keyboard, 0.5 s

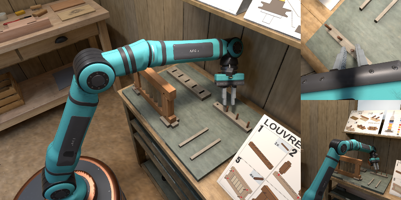R 274 674 649, -3 82 -57, -100 0 5, 24. Base. Camera 771, -6 70 72, 100 9 0

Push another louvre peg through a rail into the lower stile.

> f17 x24
